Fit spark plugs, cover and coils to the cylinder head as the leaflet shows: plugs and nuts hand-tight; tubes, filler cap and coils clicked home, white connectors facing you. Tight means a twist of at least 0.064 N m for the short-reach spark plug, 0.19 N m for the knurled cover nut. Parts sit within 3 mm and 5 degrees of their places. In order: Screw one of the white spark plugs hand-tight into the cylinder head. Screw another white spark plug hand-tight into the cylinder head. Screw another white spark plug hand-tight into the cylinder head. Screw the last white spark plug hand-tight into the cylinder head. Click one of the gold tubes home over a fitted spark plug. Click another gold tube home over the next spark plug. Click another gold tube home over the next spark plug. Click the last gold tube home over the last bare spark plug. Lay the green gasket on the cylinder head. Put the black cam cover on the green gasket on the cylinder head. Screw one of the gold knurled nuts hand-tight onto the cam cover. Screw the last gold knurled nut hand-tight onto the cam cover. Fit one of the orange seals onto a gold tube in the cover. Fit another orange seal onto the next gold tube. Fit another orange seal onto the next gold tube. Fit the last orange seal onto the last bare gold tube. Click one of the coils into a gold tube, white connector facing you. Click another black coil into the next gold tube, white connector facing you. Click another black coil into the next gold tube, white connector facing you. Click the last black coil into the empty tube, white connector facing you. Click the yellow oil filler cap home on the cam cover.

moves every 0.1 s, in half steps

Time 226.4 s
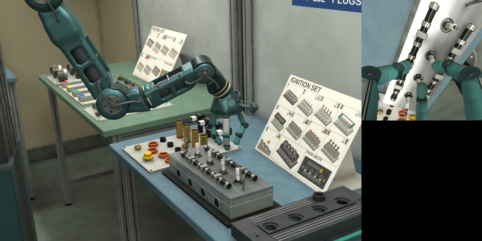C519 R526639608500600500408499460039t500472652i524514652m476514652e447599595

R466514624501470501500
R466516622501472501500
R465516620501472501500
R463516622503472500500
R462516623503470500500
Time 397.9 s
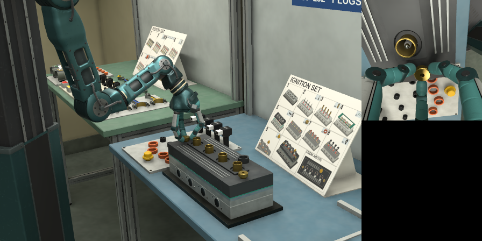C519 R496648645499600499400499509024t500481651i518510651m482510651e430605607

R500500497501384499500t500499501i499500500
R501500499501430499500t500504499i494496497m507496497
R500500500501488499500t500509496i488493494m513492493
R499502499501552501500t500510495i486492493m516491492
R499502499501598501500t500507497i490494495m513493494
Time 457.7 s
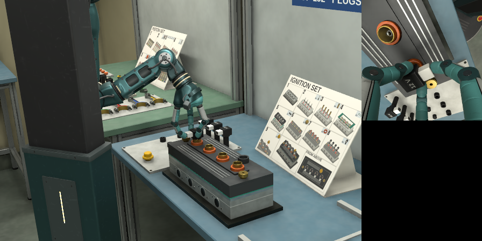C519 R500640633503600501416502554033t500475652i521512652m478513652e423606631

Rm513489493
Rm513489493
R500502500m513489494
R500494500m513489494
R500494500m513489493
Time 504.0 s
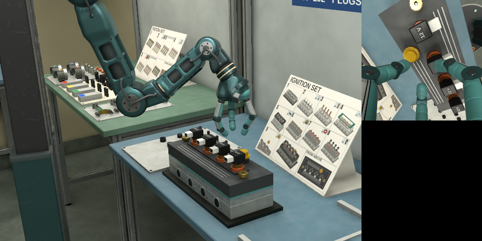C519 R529624598500600499413500549047t500468652i528516652m473516652e459603609

R415424509500500500500t500484500i514508500m485508500
R420428510t500483500i516509500m484509500
R439442509t500483500i516509500m484509500
R462456506t500487500i512507500m488507500
R483476501
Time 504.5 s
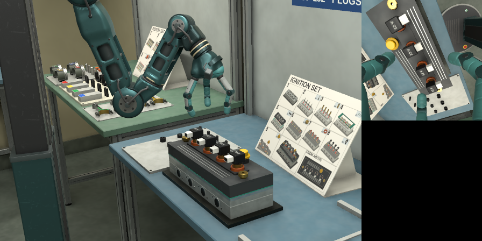C519 R513609600501600499413501549096t500443653i549528653m451528652e457604609

hold
R500500500
R499500501500500500500
hold
hold
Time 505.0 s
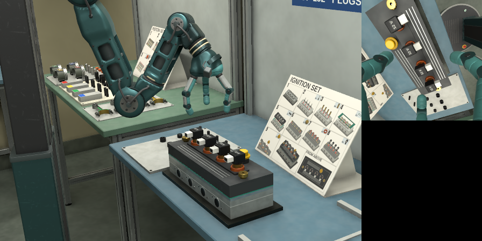C519 R513609600501600499413501549100t500442653i550529653m450529652e457603609

hold
hold
hold
hold
hold
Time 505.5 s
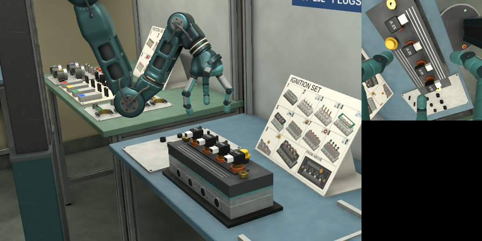C519 R513609600500600499413501549100t500442653i550529653m450529652e457603609

hold
hold
hold
hold
hold
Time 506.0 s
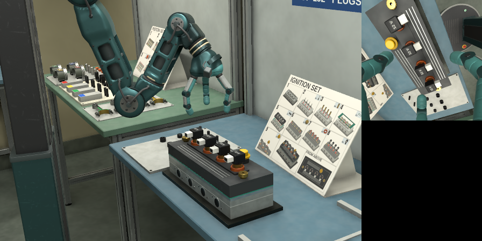C519 R513609600500600499413501549100t500442653i550529653m450529652e457603609

done
